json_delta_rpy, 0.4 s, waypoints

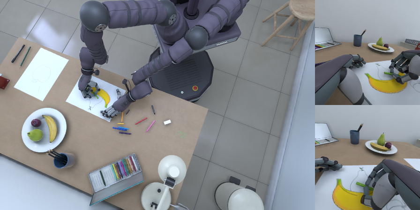R 214 -670 10, 43 17 -89, 37 -93 0, 0, tips 17 32 122, 17 49 123, 7 36 71, -9 34 63, -23 34 56. L 275 -596 13, -47 -55 -69, -68 72 -11, 114, tips 16 37 129, 21 -122 133, 4 -122 133, -11 -123 128, -29 -123 110. Camera 653 -418 1102, -24 7 -97, 31 95 -1

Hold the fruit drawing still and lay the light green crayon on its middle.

{"right": {"position": {"x": 0.3, "y": 0.2, "z": -7.5}, "rotation": {"roll": -0.1, "pitch": 0.1, "yaw": 0.1}, "thumb": {"thumb_x": 0.1, "thumb_y": 2.0, "thumb_z": -1.3}, "index": {"index_x": 0.5, "index_y": -3.5, "index_z": -1.7}, "middle": {"middle_x": 0.0, "middle_y": 0.1, "middle_z": 0.3}, "ring": {"ring_x": 0.0, "ring_y": 0.0, "ring_z": 0.1}, "little": {"little_x": 0.0, "little_y": 0.0, "little_z": 0.1}}, "left": {"position": {"x": -0.7, "y": 0.6, "z": -3.2}, "rotation": {"roll": 0.3, "pitch": 0.3, "yaw": -0.1}, "thumb": {"thumb_x": -0.7, "thumb_y": -0.2, "thumb_z": 0.5}, "index": {"index_x": 0.0, "index_y": -0.1, "index_z": 0.1}, "middle": {"middle_x": 0.0, "middle_y": 0.1, "middle_z": 0.1}, "ring": {"ring_x": -4.1, "ring_y": 0.2, "ring_z": -0.2}, "little": {"little_x": 0.5, "little_y": -0.1, "little_z": -0.1}}}
